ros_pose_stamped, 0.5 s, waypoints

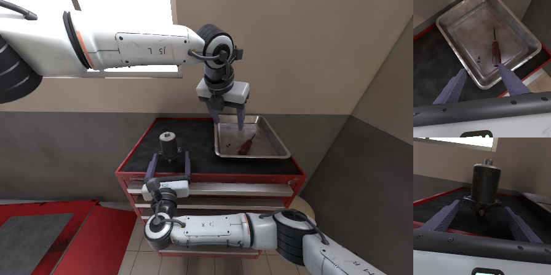R 558 147 31, 99 13 0, 13 -99 0, 108. L 590 -64 163, 45 -24 -86, -47 -88 0, 80. Camera 159 2 388, 83 2 -56, 2 -100 0
right_pose: {position: {x: 0.5578, y: 0.1474, z: 0.0307}, orientation: {x: -0.706, y: -0.047, z: -0.705, w: 0.048}}
right_gripper: {position: 0.1082}
left_pose: {position: {x: 0.5901, y: -0.0641, z: 0.1626}, orientation: {x: 0.936, y: -0.236, z: 0.255, w: 0.063}}
left_gripper: {position: 0.0796}

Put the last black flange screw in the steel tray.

right_pose: {position: {x: 0.4997, y: 0.1382, z: 0.0324}, orientation: {x: -0.706, y: -0.046, z: -0.705, w: 0.047}}
left_pose: {position: {x: 0.5900, y: -0.0641, z: 0.1627}, orientation: {x: 0.936, y: -0.236, z: 0.255, w: 0.063}}
